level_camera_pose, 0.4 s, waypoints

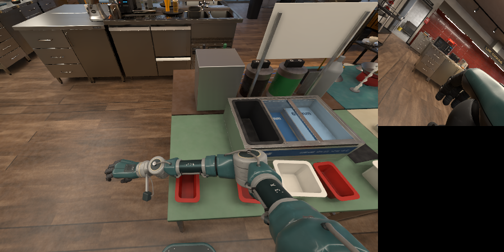R -309 628 245, -58 81 3, -81 -58 2, 36, tips 15 21 124, 21 72 126, 4 72 125, -13 73 121, -27 75 109. Base. Head -2 49. Camera 741, 0 75 66, 100 0 0
R423657311442581503419442502036t500500500i500500500m500500500r500500500l500500500 B500500500 E500500

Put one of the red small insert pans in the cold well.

R423657311441581503419441502036t500499501 B502392498
